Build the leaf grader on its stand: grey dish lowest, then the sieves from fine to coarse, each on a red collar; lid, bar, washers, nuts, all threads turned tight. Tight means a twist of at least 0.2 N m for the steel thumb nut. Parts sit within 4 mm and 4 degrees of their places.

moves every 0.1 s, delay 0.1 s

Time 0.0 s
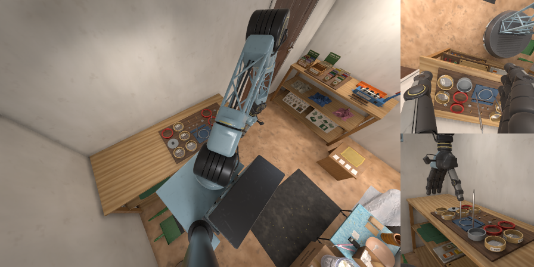C559 R596729409500600500430500428152t500408676i530590678m500590678r470590678e560552391 E454559

hold
R499500500
B500500498
R498500501 B500500496
R498500501500499500500 B500500495
R497500501 B500500493
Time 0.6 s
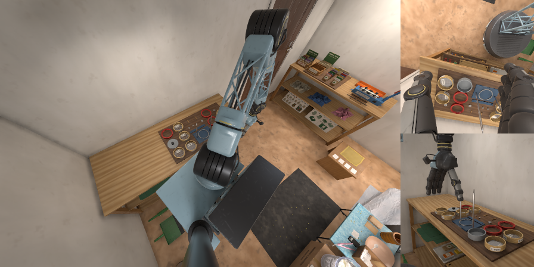C559 R595729409500600500430500428152t500408676i530590678m500590678r470590678e560552391 E454559

R496500502500499500500 B500500491
R495499503500499500500 B500500489
R493499503500498500500 B500500488
R491500504500498500500 B500500487
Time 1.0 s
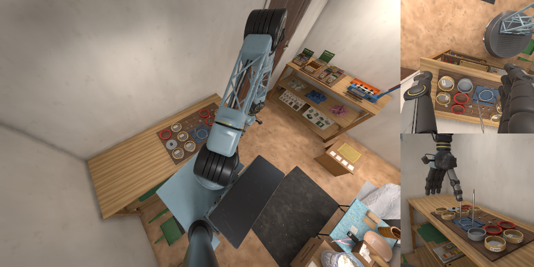C559 R594729410500600500432500427152t500408676i530590678m500590678r470590678e558552392 E454559

R489500505500498500500 B500500486
R488500506500498500500 B500500484
R488500506500497500500 B500500483
R487500506500497500500 B500500481
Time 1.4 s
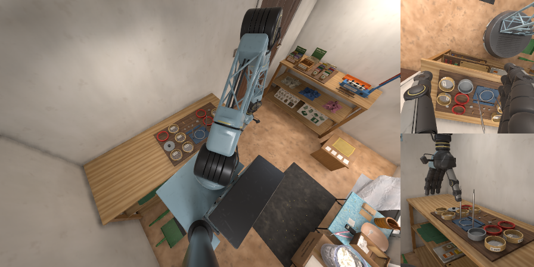C559 R589729412500600500434500425152t500408676i530590678m500590678r470590678e555551393 E454559

R485500507500497500500 B500500480
R483500507500496500500 B500500479
R482500508500496500500 B500500479
R482500508500496500500 B500500478
